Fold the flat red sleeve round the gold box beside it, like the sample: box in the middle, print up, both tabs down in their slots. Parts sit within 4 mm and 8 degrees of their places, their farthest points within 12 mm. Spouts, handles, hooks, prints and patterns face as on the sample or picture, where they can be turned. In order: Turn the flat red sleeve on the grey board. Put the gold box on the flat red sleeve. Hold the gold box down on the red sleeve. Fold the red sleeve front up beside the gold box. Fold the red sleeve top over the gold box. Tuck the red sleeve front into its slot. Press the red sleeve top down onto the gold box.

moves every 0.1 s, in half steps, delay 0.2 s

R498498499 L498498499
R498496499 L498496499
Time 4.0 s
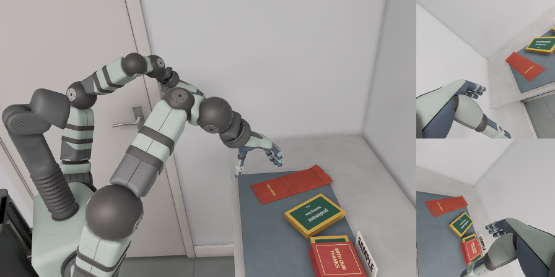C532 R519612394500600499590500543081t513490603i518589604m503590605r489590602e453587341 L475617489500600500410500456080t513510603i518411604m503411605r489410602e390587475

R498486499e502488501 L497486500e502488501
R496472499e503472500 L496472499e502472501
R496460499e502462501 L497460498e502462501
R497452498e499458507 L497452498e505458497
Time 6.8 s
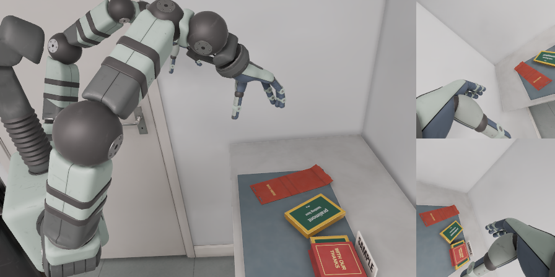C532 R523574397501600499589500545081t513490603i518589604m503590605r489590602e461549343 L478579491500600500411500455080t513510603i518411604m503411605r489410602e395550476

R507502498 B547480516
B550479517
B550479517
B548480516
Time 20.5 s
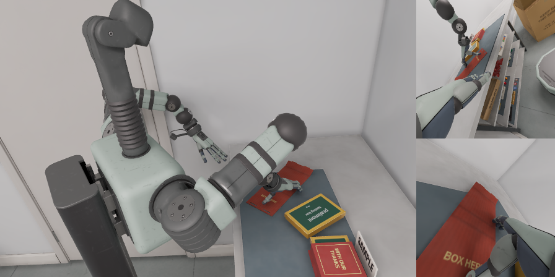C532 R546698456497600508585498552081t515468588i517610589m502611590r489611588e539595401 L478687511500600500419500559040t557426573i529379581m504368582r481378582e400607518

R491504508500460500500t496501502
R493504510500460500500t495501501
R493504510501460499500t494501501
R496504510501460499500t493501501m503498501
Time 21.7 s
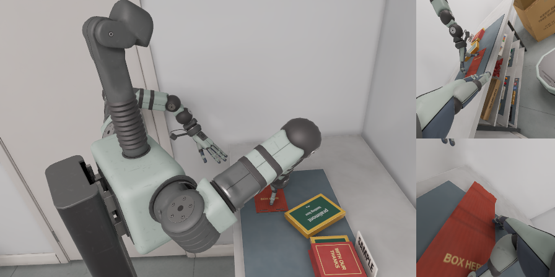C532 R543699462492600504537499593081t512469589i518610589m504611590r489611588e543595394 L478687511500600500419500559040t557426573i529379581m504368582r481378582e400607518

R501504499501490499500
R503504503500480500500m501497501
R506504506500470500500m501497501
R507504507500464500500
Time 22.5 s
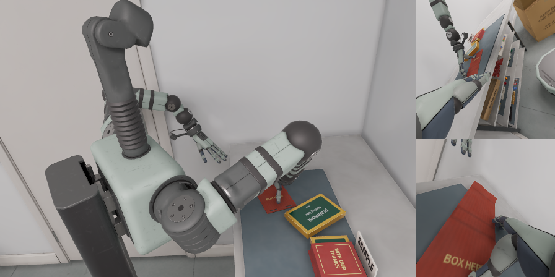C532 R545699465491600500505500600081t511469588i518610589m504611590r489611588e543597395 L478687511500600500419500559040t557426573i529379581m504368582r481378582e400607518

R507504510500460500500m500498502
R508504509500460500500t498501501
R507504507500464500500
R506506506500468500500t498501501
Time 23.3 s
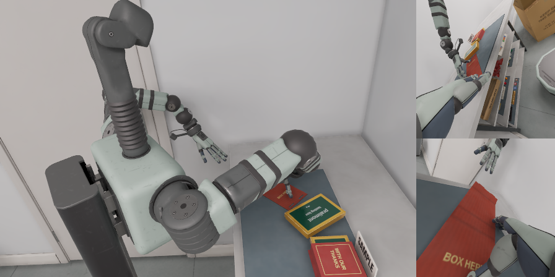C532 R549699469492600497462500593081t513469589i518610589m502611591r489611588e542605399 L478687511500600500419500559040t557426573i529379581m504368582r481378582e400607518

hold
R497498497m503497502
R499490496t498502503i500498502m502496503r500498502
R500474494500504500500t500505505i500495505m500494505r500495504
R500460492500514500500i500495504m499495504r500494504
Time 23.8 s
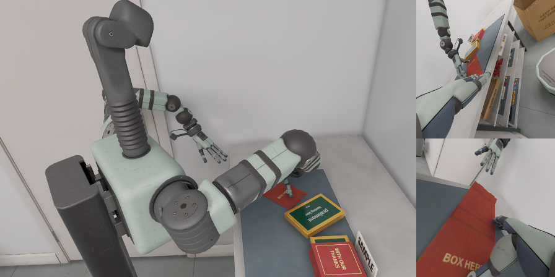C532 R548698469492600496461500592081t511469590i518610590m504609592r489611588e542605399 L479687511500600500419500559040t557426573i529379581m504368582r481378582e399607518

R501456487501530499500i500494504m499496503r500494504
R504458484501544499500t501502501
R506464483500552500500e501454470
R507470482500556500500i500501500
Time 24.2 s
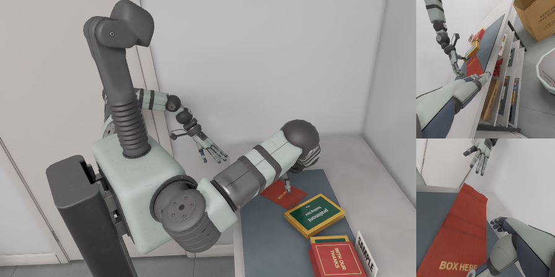C532 R549689467492600499483500598081t513474594i518604595m503604596r489604593e542594395 L478687511500600500419500559040t557426573i529379581m504368582r481378582e399607518

R510480476500558497500t500510505i500493503m500495501
R511486472499558499500t500499500i500500501m501500500
R511490469499560499500t500501501i500498501m500499500
R513492468499560499500t500510505i500494503m500497501
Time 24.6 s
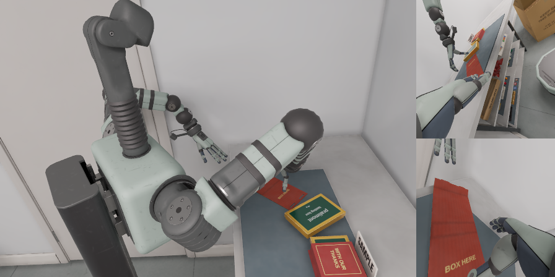C532 R551685463493600502527500596081t513479596i517600597m503601597r489604593e541585390 L479687511500600500419500559040t557426573i529379581m504368582r481378582e400607518

R513494468499558499500t500499500i500501500m500501500
R513494468499560499500t500497498i500503498
R513494468499560499500
R514494466499560499500m500502499
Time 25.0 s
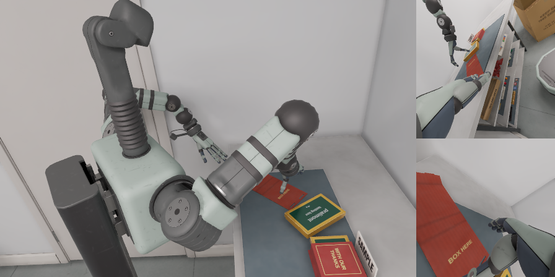C532 R554683456496600503567500575081t513479597i517601597m504602597r489604593e538580391 L479687511500600500419500559040t557426573i529379581m504368582r481378582e400607518

R514496466499560499500
R513498468497560500500
R513500468499560501500
R516500468499560501500
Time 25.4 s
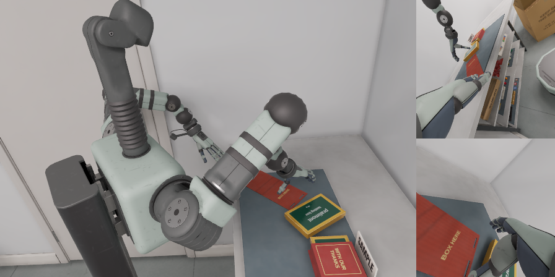C532 R558682449498600504593500538081t513476595i517603595m504604596r489604593e533579397 L478687511500600500419500559040t557426573i529379581m504368582r481378582e400607518

R514500466497560500500e493520527
R514502466497560500500
R513502468497558500500
R514502466497558500500
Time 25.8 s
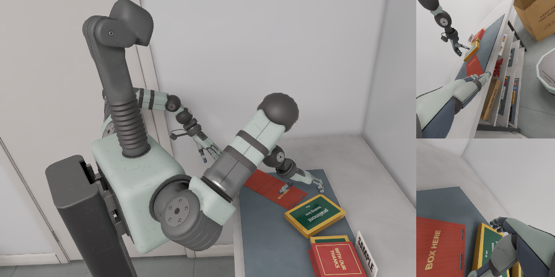C532 R561682443500600503600501492081t513475595i517603595m504604596r489604593e531582403 L479687511500600500419500559040t557426573i529379581m504368582r481378582e400606518

R514500466497560500500
R514502466499560501500e493524521
R513502468499558501500e489520523
R513502468499558501500e489520523
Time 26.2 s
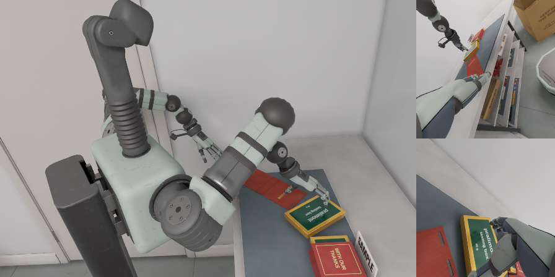C532 R564683436500600501586500449081t513475595i517603595m504604596r489604593e530587407 L478687511500600500419500559040t557426573i529379581m504368582r481378582e400607518

R514506469499556501500e490524521
R514510469499550501500
R511512475499536501500
R509510480500524500500e496516513
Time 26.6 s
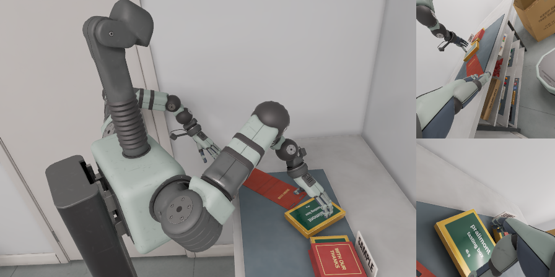C532 R567684429500600500557500418081t513475595i517603595m504604596r489604593e529592410 L478687511500600500419500559040t557426573i529379581m504368582r481378582e399607518

R503506489
R499500496500502500500
hold
hold
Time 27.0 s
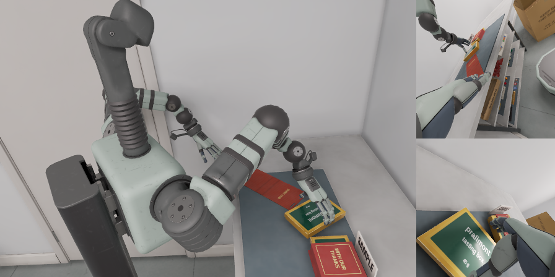C532 R568686427500600500548500412081t513475595i517603595m504604596r489604593e529593411 L478687511500600500419500559040t557426573i529379581m504368582r481378582e399607518

R500510497
R500522497
R497530497
R496534499
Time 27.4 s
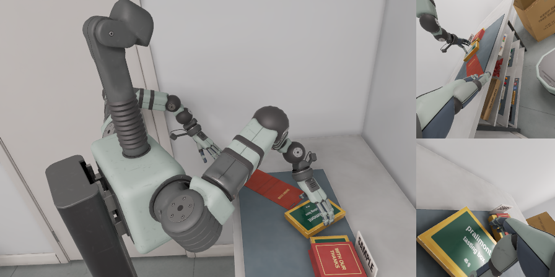C532 R569688427500600500548500412081t513475595i517603595m504604596r489604593e529595412 L479687511500600500419500559040t557426573i529379581m504368582r481378582e400607518

R499524499
R500510497
hold
hold
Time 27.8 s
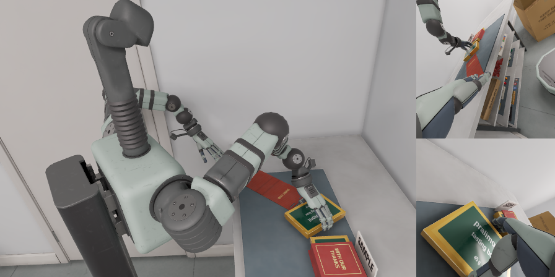C532 R568693428500600500548500412081t513475595i517603595m504604596r489604593e529599413 L479687511500600500419500559040t557426573i529379581m504368582r481378582e400607518

R499500496
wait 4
R499500496t499501501
hold
hold
hold
Rt500500499i500498502m500497503r500498502
Ri500496503m500495504r500496503
Ri500496503r500496503
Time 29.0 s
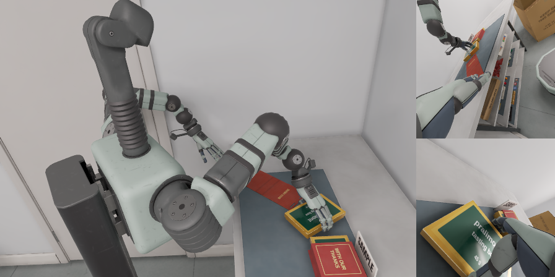C532 R568694427500600500548500412081t513475595i517603595m504603597r489603593e530599413 L478687511500600500419500559040t557426573i529379581m504368582r481378582e400607518

Rt500499499i500495503m500494503r500495503
Rt500498499i501500500m500494503r500496503
Ri500501500m500494503r500496503
R499502499i500499500m499500500r500496503
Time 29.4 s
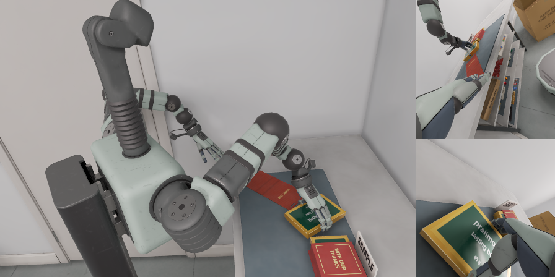C532 R568693427500600500548500412081t513473593i518599598m504597601r490598597e530599413 L478687511500600500419500559040t557426573i529379581m504368582r481378582e400607518

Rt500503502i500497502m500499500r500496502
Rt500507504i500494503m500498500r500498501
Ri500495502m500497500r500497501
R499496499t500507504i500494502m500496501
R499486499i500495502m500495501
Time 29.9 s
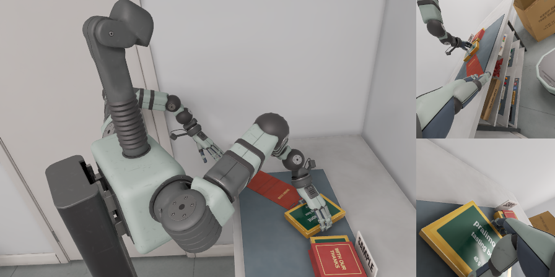C532 R568694427500600500548500412081t513474594i518598599m503596602r489596599e529599413 L478687511500600500419500559040t557426573i529379581m504368582r481378582e400607518

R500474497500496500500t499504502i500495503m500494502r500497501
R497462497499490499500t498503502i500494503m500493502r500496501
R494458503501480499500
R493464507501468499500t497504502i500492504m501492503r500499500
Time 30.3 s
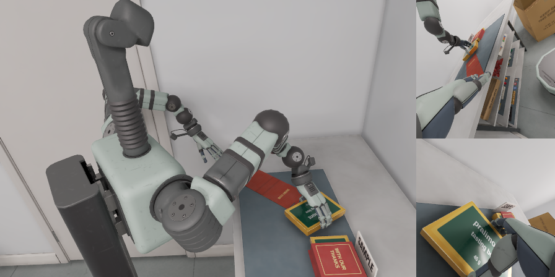C532 R568689427500600499551500414081t514480597i518596600m503594602r489595600e529595412 L479687511500600500419500559040t557426573i529379581m504368582r481378582e399607518

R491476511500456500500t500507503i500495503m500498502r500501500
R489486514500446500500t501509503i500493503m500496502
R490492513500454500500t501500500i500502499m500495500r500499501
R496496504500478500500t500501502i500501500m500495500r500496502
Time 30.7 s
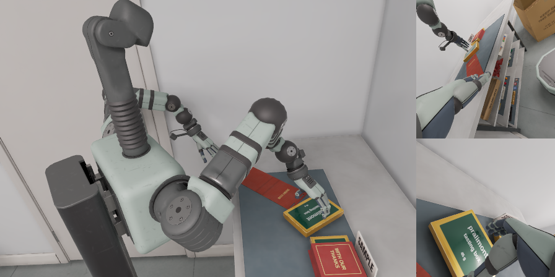C532 R566683430500600500576500435081t512487601i518588604m504587605r489594600e527586409 L478687511500600500419500559040t557426573i529379581m504368582r481378582e400607518

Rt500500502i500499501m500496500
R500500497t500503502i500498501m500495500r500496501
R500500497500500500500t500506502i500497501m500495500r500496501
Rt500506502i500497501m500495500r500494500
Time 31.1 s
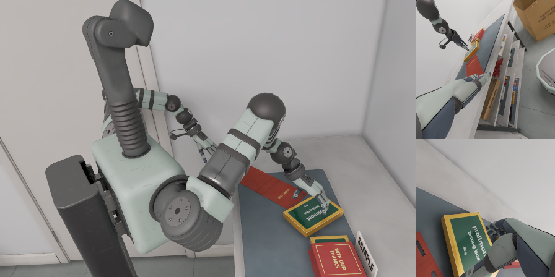C532 R566683431500600499582500443081t512487602i518587605m504581605r489590602e526584409 L479687511500600500419500559040t557426573i529379581m504368582r481378582e400607518

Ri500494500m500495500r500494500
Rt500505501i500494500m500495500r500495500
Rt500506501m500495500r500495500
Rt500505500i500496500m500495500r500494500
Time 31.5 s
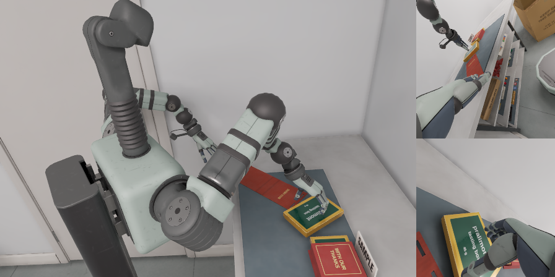C532 R566683431500600499582500443072t512493604i517581605m504575605r490583602e526584409 L478687511500600500419500559040t557426573i529379581m504368582r481378582e400607518

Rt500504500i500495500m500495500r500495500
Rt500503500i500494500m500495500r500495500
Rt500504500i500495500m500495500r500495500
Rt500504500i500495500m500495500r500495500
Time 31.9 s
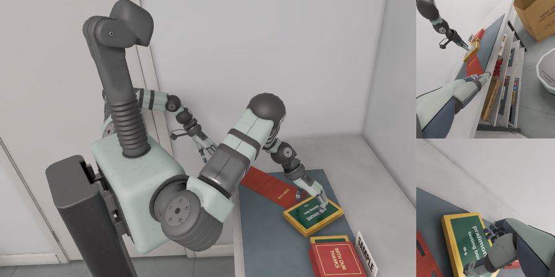C532 R566683431500600499582500443061t513499605i517576605m504569605r490577602e526584409 L479687511500600500419500559040t557426573i529379581m504368582r481378582e400607518

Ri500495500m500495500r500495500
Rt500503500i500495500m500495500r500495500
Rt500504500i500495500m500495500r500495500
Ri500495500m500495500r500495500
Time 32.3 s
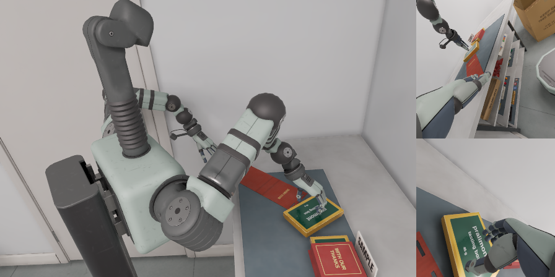C532 R566683431500600499582500443050t513503605i517570605m504563605r490571602e526584409 L479687511500600500419500559040t557426573i529379581m504368582r481378582e400607518

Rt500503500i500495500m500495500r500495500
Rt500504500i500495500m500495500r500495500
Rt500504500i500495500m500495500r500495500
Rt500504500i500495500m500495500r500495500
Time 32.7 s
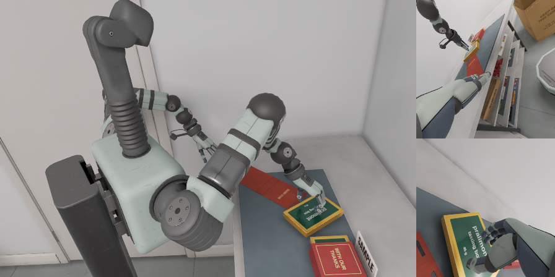C532 R566683431500600499582500443041t513507605i517564605m504557605r490565602e526584409 L479687511500600500419500559040t557426573i529379581m504368582r481378582e400607518

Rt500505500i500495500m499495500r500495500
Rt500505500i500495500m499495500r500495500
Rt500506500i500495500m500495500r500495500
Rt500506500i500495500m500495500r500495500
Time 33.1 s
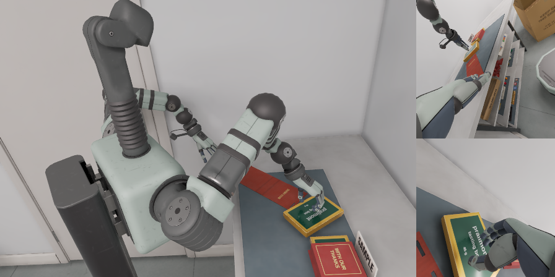C532 R566683431500600499582500443029t513512605i517558605m503551605r490559602e526584409 L479687511500600500419500559040t557426573i529379581m504368582r481378582e400607518

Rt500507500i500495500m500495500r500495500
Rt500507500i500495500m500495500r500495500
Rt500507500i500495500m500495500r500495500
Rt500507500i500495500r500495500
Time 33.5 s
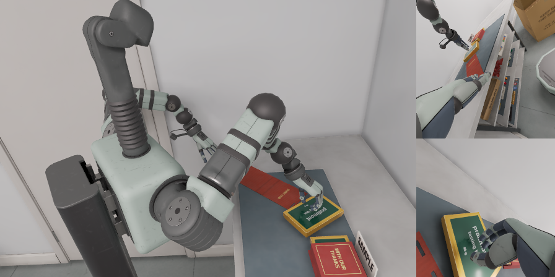C532 R566683431500600499582500443016t513520605i517552605m503545606r490553602e526584409 L479687511500600500419500559040t557426573i529379581m504368582r481378582e400607518

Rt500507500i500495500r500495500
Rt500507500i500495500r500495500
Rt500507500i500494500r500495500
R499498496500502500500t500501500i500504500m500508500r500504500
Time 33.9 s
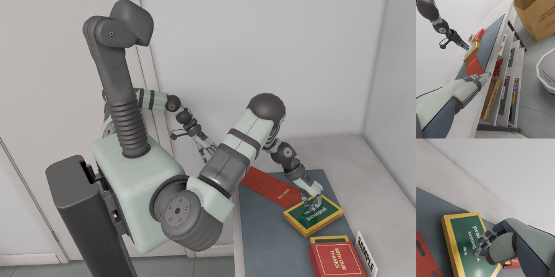C532 R566683431500600499582500443004t513528605i517546606m503542606r490547602e526584409 L479687511500600500419500559040t557426573i529379581m504368582r481378582e400607518

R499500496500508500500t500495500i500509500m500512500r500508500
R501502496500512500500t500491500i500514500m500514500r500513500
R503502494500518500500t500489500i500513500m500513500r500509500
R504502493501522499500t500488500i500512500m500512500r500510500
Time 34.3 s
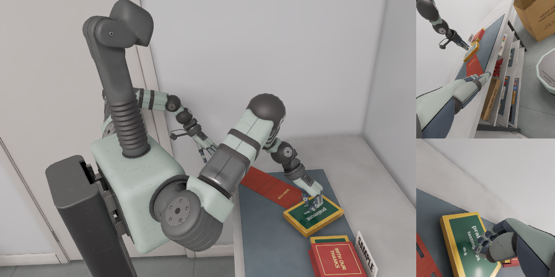C532 R566683431500600499579499439013t513526605i517552606m503552605r490552602e526585409 L478687511500600500419500559040t557426573i529379581m504368582r481378582e400607518

R503504492500522500500t500488500i500511500m500512500r500511500
R503504492501524501500t500488500i500512500m500512500r500512500
R503504492501524501500t500488500i500512500m500511500r500513500
R503504492500522500500t500488500i500512500m500511500r500513500
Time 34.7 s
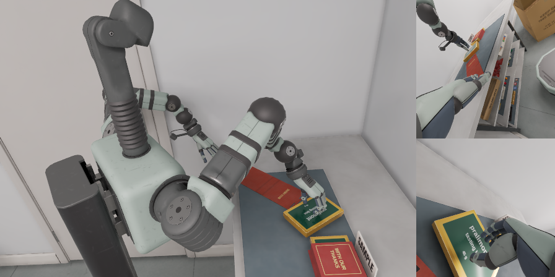C532 R567684430500600500567500426041t513513605i517566606m503567605r490565602e527588411 L479687511500600500419500559040t557426573i529379581m504368582r481378582e400607518

R503504492500522500500t500488500i500511500m500511500r500513500
R501504493501522499500t500488499i500511499m500512499r500511500
R503502494501516499500t500489498i500509499m500512500r500511500
R503500494500510500500t500497500i500503500m500503500r500503500
